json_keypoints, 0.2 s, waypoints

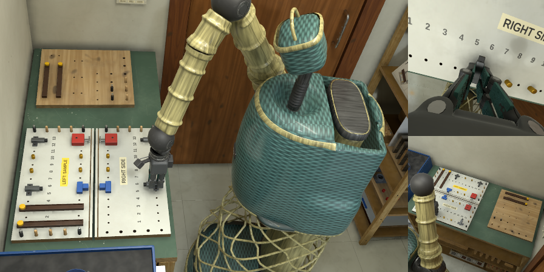R 469 93 51, 1 -1 -100, 15 -99 1, 15. Base. Camera 479 1203 1472, -9 -69 -72, -99 -1 14
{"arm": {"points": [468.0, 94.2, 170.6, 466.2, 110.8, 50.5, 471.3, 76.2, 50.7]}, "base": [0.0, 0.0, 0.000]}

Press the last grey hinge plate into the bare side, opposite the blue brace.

{"arm": {"points": [468.1, 93.9, 165.5, 467.4, 103.3, 45.4, 470.3, 83.5, 45.5]}}
